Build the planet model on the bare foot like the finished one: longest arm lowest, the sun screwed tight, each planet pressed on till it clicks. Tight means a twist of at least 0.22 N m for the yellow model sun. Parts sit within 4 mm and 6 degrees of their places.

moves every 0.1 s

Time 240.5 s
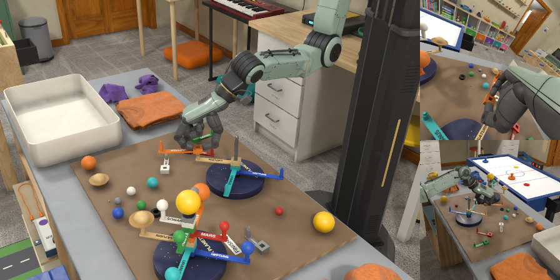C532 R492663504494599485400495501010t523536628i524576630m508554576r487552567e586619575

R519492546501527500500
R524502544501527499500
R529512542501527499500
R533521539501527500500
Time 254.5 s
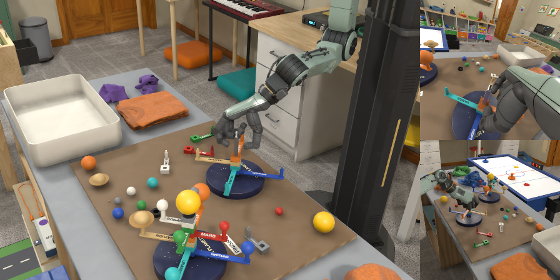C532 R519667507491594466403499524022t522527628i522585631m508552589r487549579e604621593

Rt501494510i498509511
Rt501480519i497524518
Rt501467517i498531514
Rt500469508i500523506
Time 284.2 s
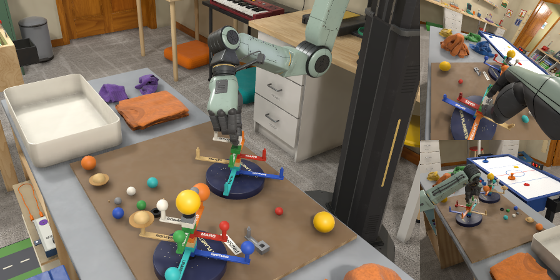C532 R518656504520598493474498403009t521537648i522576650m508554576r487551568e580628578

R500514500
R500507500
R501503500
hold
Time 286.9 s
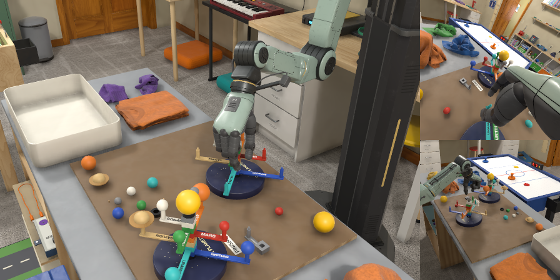C532 R521655477515598490443501418022t520528648i520584650m508553589r487548579e582627568

R510538448500513502500t500500501
R510537450500513502500
R509535452500513502500
R507530459500511502500i499500500
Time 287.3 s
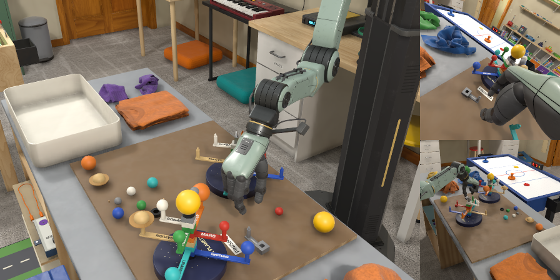C532 R525671454511599490428501431022t520528649i520584650m508553589r487548579e582623556

R506522470500508501500
R504514482500505501500
R502506492
hold
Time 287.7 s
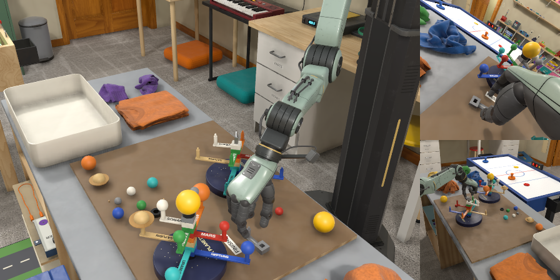C532 R527680442509599489421500439022t520528649i520585650m508553589r487548579e581620548

R500501501
hold
R501502498
R504505494
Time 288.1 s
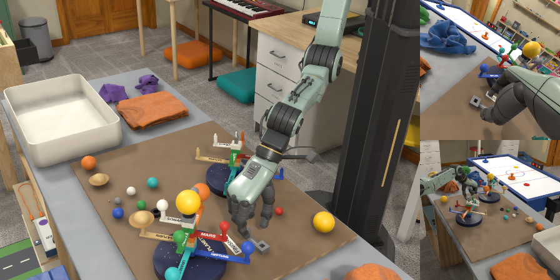C532 R527680442509599489421500439022t520528649i520585650m508553589r487548579e581620548

R507509491
R509513489
R508513490
R505512494
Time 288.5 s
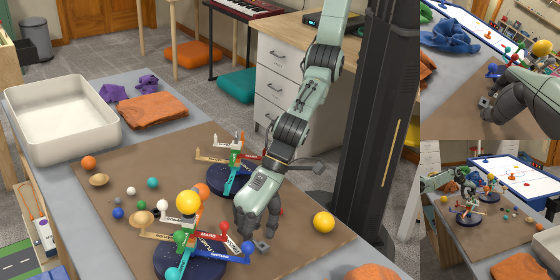C532 R531685438508599489421500439022t520528649i520585650m508553589r487548579e581618544

R502508497
R501503499
R500500500
hold
hold
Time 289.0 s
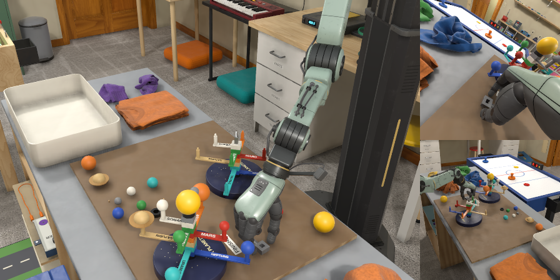C532 R531688437508599489421500439022t520528649i520585650m508553589r487548579e581618543

Rt500504500i501497500
Rt500508499i501494500
Rt500506499i501491500
Rt500505500i500495500
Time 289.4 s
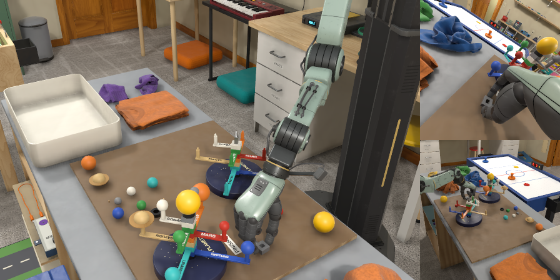C532 R531688437508599489421500439012t520534648i521578650m508553590r487548579e581618543

Ri500495500
Rt500501499i500497499
Rt501510497i502488497m500500497r500500498
Rt501518494i503481493m500499496r500500496
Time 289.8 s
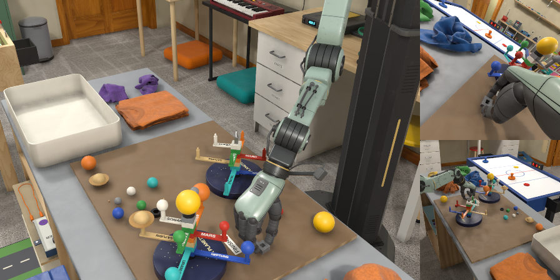C532 R531688437508599489421500439010t520535648i521575650m508553588r487548578e581618543

R500497500t502521494i504480493
R500491500t502522493i503479493m500500496r500500496
R500486500i503480493m500500496r500500497
R500484500m500500496r500500497
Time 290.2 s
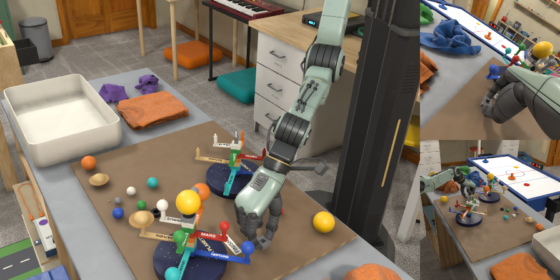C532 R531683437508599489421500439008t519536648i521575650m508552583r487548573e582618544

R500487500m500500496r500501497
R500494500
Rm500500496r500501497
hold
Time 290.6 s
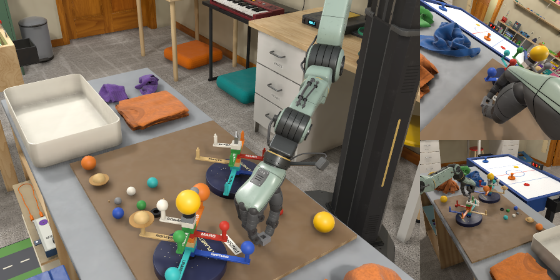C532 R531681437508599489421500439008t519536648i521575650m508552578r487550570e582618544

Rm500501497r500501498
R500495502500502500500
R500487504500506500500m500501499r500502499
R499478511500511500500
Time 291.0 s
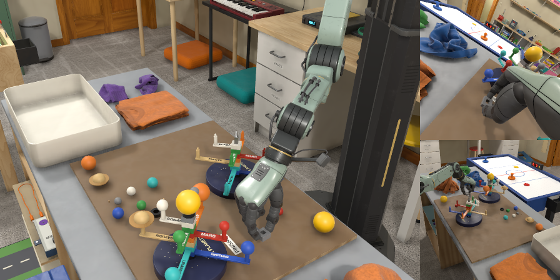C532 R531678438508599488418500442009t519536648i521575650m508554576r487551568e582619545

R496469523501516500500
R494465533501520500500
R493464541501522500500
R492465544502523500500
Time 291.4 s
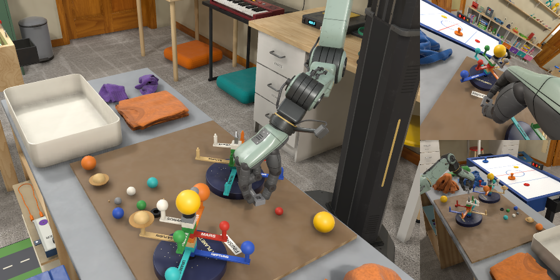C532 R528661454504599487404500472009t519536648i521575650m508554576r487552568e586622551

R492466545502523500500
R492468546502522500500
R491471548502521500500
R490475550502520500500
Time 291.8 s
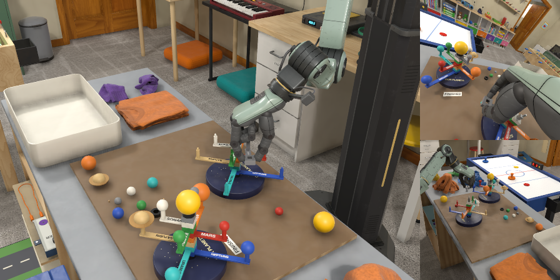C532 R524647474499599487400500505009t519536648i521575650m508554576r487552568e587625556

R490480552502517500500
R490487553502514500500
R490495552502510499500
R491500545502507499500
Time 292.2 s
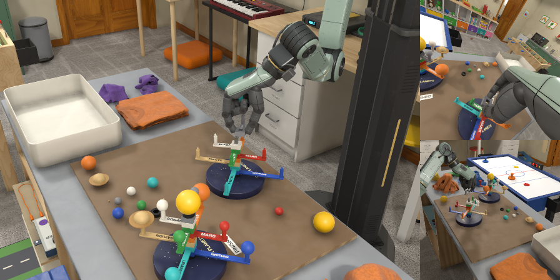C532 R520643497497599488403500524009t519536648i521575650m508554576r487552568e588628565

R494503532
R496504519
R498502508
hold
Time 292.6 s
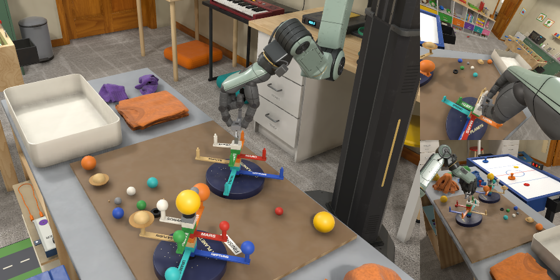C532 R518644504497599489403500526009t519536648i521575650m508554576r487552568e590629571

hold
R500506499500501500500
R501512499500502500500
R501515500
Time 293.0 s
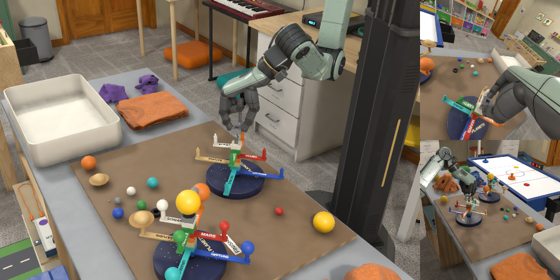C532 R518647504497599489404500527009t519536648i521575650m508554576r487552568e590629571

R500515500
R499515500
R500514500
R500512500t504521493
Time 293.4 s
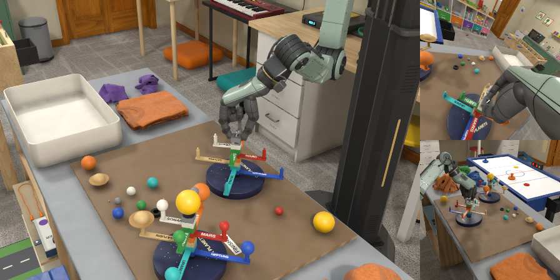C532 R518654504497599490404500527009t519536648i521575650m508554576r487552568e592630573

R500510500
R500505500
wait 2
Rt502516495i502485495
Rt501505499i501495499
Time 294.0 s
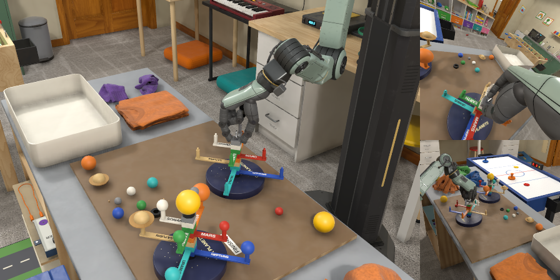C532 R518655504497599489404500527010t520535648i521576650m508554576r487552568e592630574

Rt500499500i500501500
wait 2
Rt501500500i500501500
Rt500497500i499503500
Rt500493500i499507500m500499504r500499503
Rt500493500m500498508r500499506
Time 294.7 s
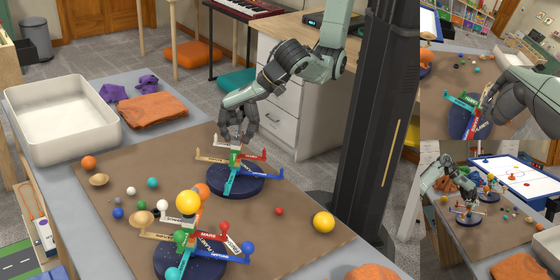C532 R518656504497599489404500527019t520529648i520582650m508553578r487551570e592630574

Rt500497500m500498509r500499506
R500499500m499500508r500499506
R500492501t500500501m499501505r500498505
R500485502m500500503r500498505
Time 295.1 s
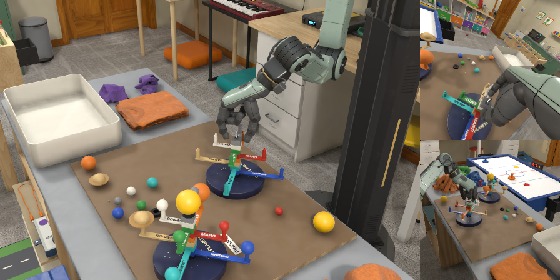C532 R518653504497599489404500527022t520527649i520585650m508552588r487549577e592630574

R501482502m500501502
R501484502
R500490501
R500497501
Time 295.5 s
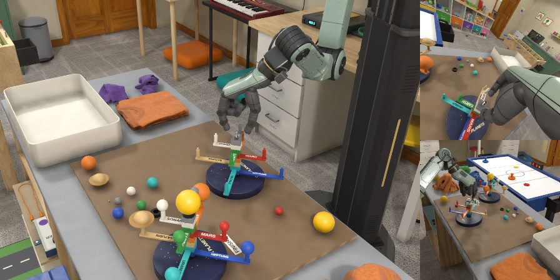C532 R519648505497599489404500527022t520527649i520585650m508553589r487548580e591629572

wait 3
Rt499496501i499506502
Rt500484502i499519502
Rt500470501i500528501
Rt500467498i500531497
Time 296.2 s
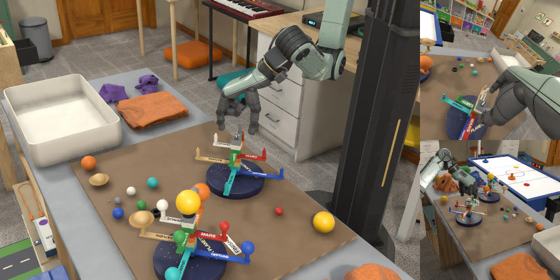C532 R519648505497599489404500527049t519510651i519605652m508553589r487548580e591629572

Rt501477496i501520496
Rt500489497
hold
hold
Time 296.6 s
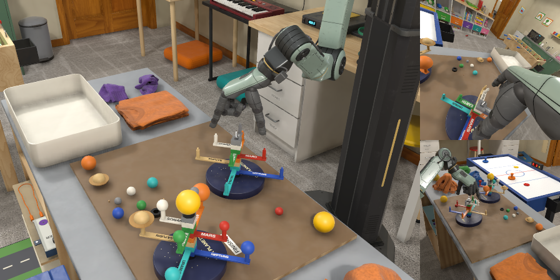C532 R519648505497599489404500527082t519488647i520624649m508553589r487548580e591629572

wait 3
R499500499t501502501i500499500
R494499497500498500500t500508501i499496501
R489498495500496500500t500512501i500494501
R486499493501495500500t500512500i500494500
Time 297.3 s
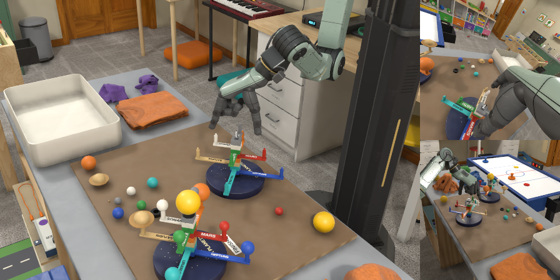C532 R516647504497599489403500524070t520496649i519616651m508553589r487548580e590629571

R484501491501494500500t500511500i500493499
R478503488501492501500t500510500
R474505486501490501500t500509498
R472507486501490500500t500510492i500497499
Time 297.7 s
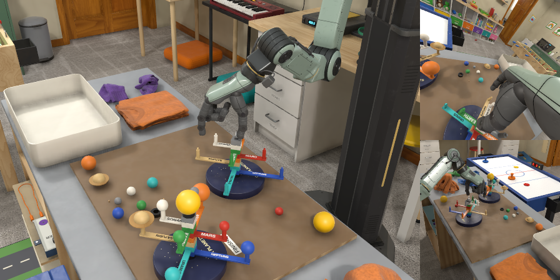C532 R507649499498600491401499512052t520509648i520609650m508553589r487548580e585627567

R472509485501489500500t502511484i500493500
R472512485501489501500t502510483i500491495
R472515486501489501500t501505489i500490489
R474517486501489501500t501504495i502491485
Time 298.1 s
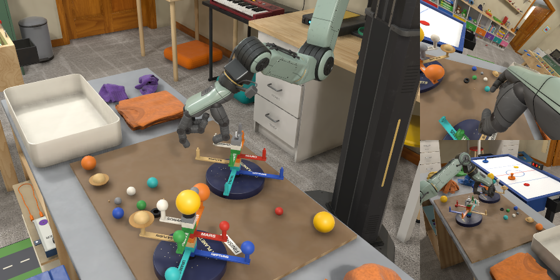C532 R494654492500600494400500495033t522522630i520597644m508553589r487548580e578625563

R475519486500489501500t500504498i502492486
R475520487500489501500t500501499i500499497
R476521487501489502500t500503499i499499504m500500499r500500499
R477522488501490502500t500497501i501500498m500499500r499500500
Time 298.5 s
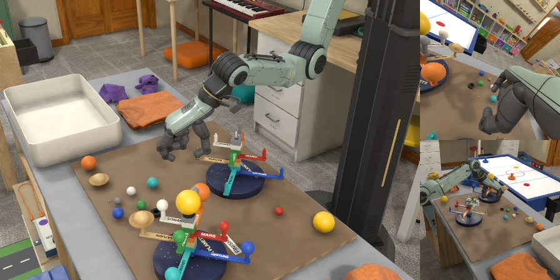C532 R484662487500600495402499480028t522525628i521592634m508553589r487548580e571622559

R477523488500490501500t500501500i501497494m500500501r500500501
R477523488500489501500i501498495m500500501r500500501
R478523488500490502500t500501500i500501500
R479523488500490502500t501504499i501494499m500500498r500500498
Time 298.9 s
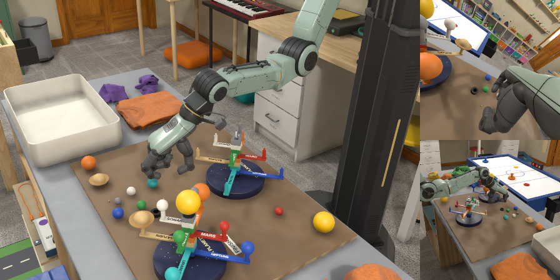C532 R473673480500600497407499463026t522526628i522589631m508553590r486548580e563617555

R479522489501490501500t500501500i500498500m500500499r500500499
R481519490501492501500t500503500i500498499
R484517491500493502500t500499500m500500501r500500501
R486515492500493502500t500499500
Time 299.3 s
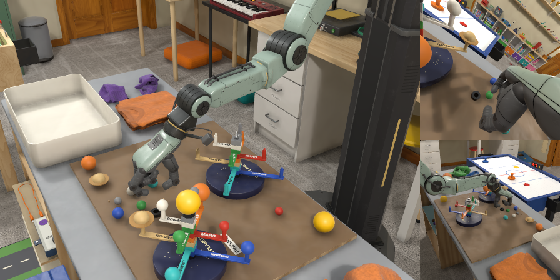C532 R464682476498600499413498451022t522528628i522586630m508553589r487548579e554610550

R489512494500494501500
R494506496
hold
R500500500
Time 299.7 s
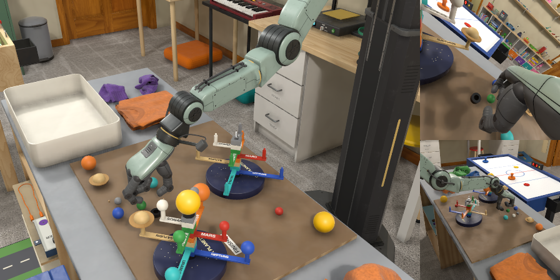C532 R461685474498600499416498446023t522527628i522586630m508553589r486548580e549606547

hold
R501501500
R503505496
R506509491
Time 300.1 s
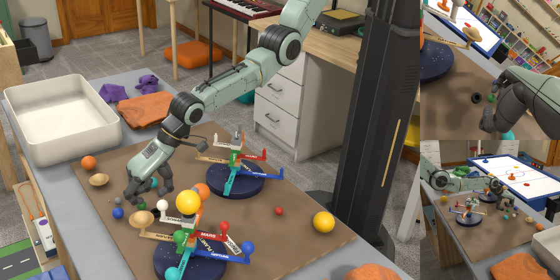C532 R461686473498600499416497447023t522527628i522586630m508553589r486548580e549606547

R508512488
R508514488
R505513492
R503511496
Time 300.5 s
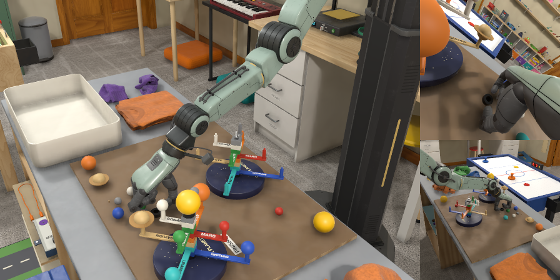C532 R465692469498600499416498447023t522527628i522586630m508553589r486548580e548602542

R501505498
hold
R501501500i500500501
hold
Rt501501501i500499501
Rt500504500i500496500
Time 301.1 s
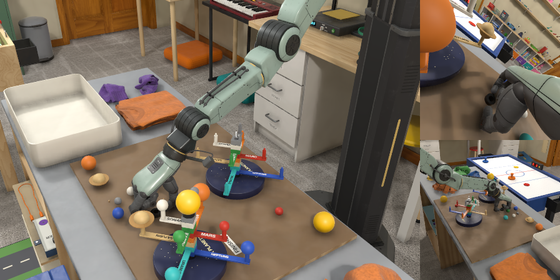C532 R465693468498600499416497447023t522527628i522586630m508553589r486548580e547601541

Rt500505500i500495500
Ri501495500
Ri500495500
Ri500495500
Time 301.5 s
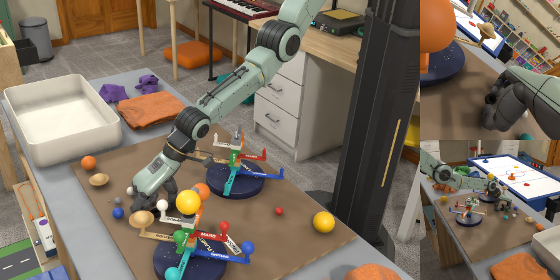C532 R465693468498600499416497447016t522532628i523580630m508553589r486548580e547601541

Rt500502500i500495500
Rt500503500i500495500
Rt500504500i500495500
Rt501500500i500499500
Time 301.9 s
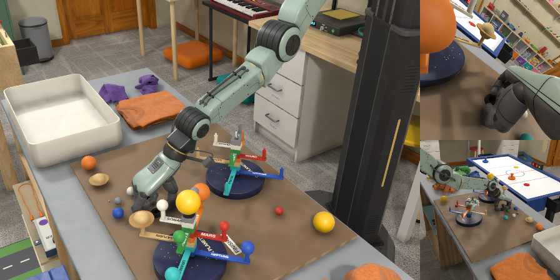C532 R465693468497600499416497447012t522534629i523577631m508553589r486548580e547601541

Rt501502499i501497499m500500497r500500497
Rm500500496r500500496
R500501501t500504499i501496499m500500496
R501495501m500500496r500500496
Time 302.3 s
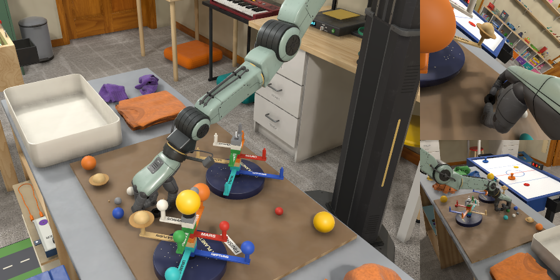C532 R465693468498600499416497447011t523534628i524576631m508553586r487548576e547601541

R501489500i500495498m500500496
R500484500m500500496r500500497
R499483500m500500496r500501497
R500491500
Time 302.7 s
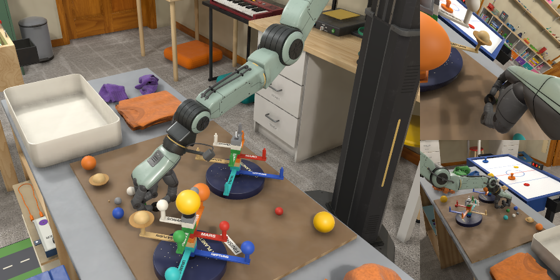C532 R465687468498600499416497447011t523534629i524576630m508553580r487549572e550605544

R500497500m500501497r500501498
hold
Rr500502498
R500498500
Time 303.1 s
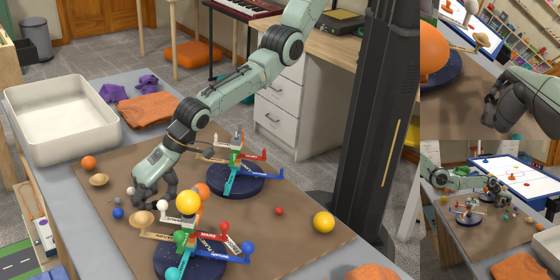C532 R465687468498600499416497447011t523535629i524576630m508554577r486550570e551605544

R502489501500502500500
R505480504500504500500
R512476508500505500500
R517476511500506500500
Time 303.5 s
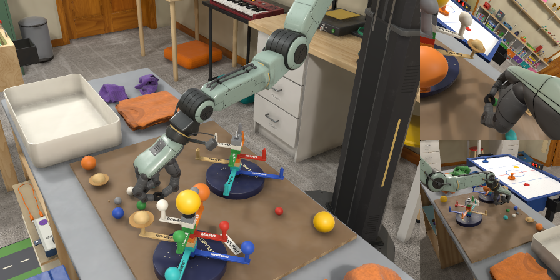C532 R468679470497600499413497451011t523535629i524576630m508554577r486551569e556610547

R519477513500506500500
R521476514500507499500
R525474517501507499500
R527473519501508500500
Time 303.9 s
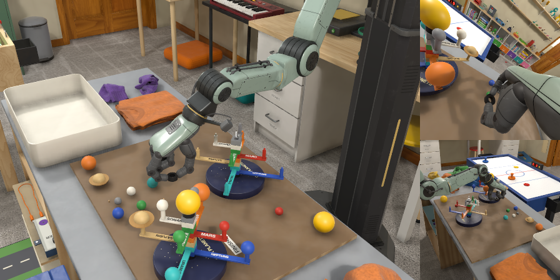C532 R476669475497600498409497459011t523535629i524576630m508554577r486551569e566618554

R531471521501509500500
R536469524501509499500
R540470527501510499500
R544473529501512499500
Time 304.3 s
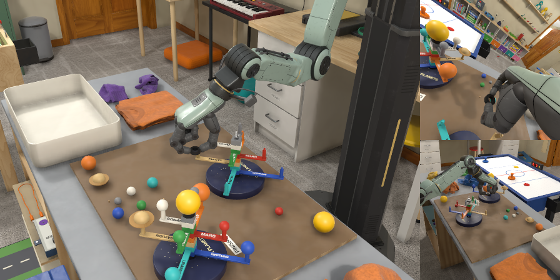C532 R493654487496600499404496474011t523535629i524576630m508554577r486551569e577624562

R547479532501513499500
R548488533501512499500
R542496529501510499500
R531502521501507498500
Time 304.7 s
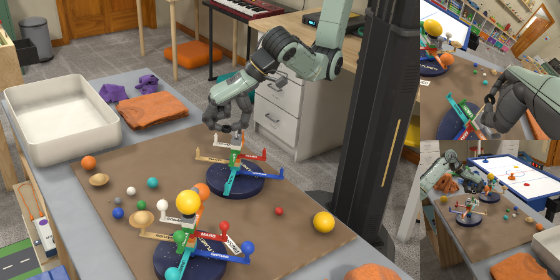C532 R513648501496600499400496492011t523535629i524576630m508554577r486551569e589629572

R518505513501505498500
R507504505
hold
hold
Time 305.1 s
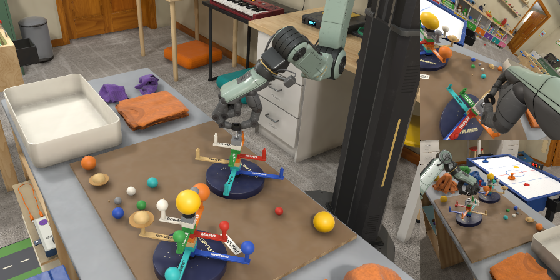C532 R517649504497600499400497496011t523535629i524576630m508554577r486551569e592630575

hold
R501506500
R502512500
R501514500
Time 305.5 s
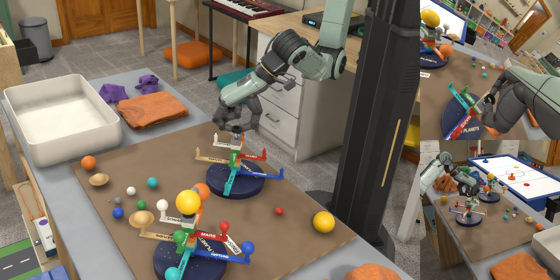C532 R518652504498600500400498496011t523535629i524576630m508554577r486551569e593630576

R500513500
R500512500
R500509501
R501505500
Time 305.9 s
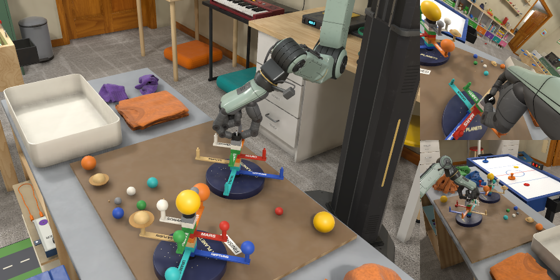C532 R518657505498600500400498496011t523535629i524576630m508554577r486551569e594630578

hold
R500500500
Rt499503499i501496499
Rt499502499i501497499
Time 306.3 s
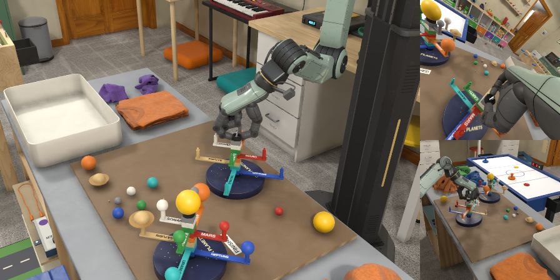C532 R518657504498600500400498496011t522535629i524576631m508554577r486551569e594630578

Rt500501500i500499500
Rt501500500i499500500
Rt501499500i500501500
R500501500t500498500
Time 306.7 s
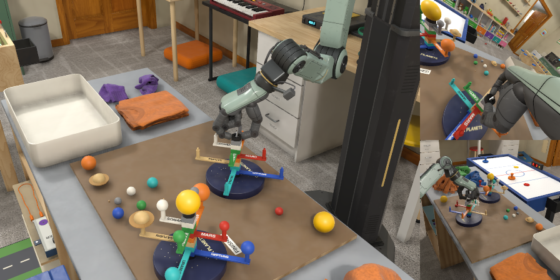C532 R518657504498600500400498496012t523534629i523577631m508554577r486551569e594630578

Ri500501500
Rt500496500i500503499
Rt500493500i499507499m500499504r500499503
Ri499507500m500499507r500499506
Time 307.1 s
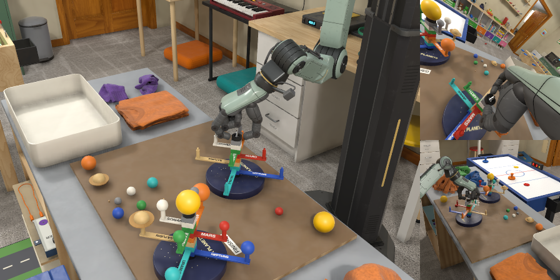C532 R518658504498600500400498496021t523528629i523583630m508553580r487551571e594630578

Rt499497500m500499508r500498508
R500498500m500500507
R500492500r500499504
R500485500m500500503r500499503
